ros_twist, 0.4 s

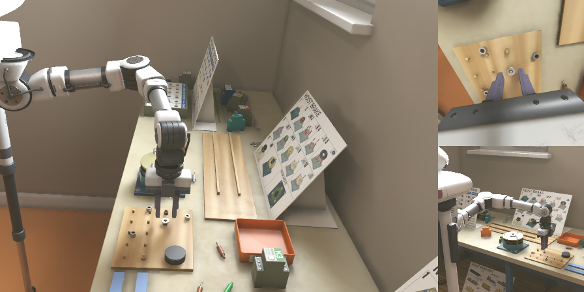R 701 -319 48, 0 0 -100, 100 3 0, 31. Base. Camera 692 -1167 684, 13 88 -45, 99 -9 11

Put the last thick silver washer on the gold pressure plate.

twist: {linear: {x: -0.001, y: -0.002, z: -0.040}, angular: {x: 0.00, y: 0.00, z: 0.00}}
gripper: {position: 0.031}
cmd_vel: {linear: {x: 0.000, y: 0.000}, angular: {z: 0.000}}
